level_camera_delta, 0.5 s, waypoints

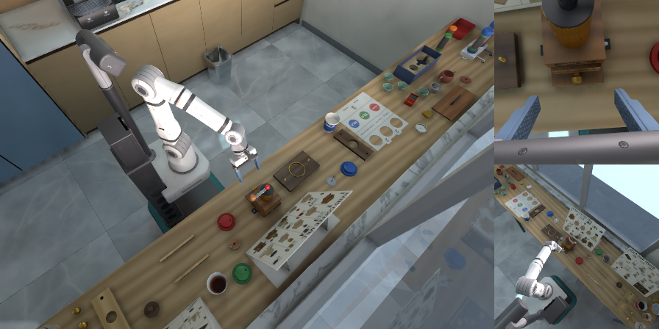R 21 1077 574, 28 90 -32, -76 1 -65, 90. Base. Camera 1212, 1 87 50, 100 -1 0

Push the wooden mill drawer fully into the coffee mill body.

R500485501500500500500 B500500500
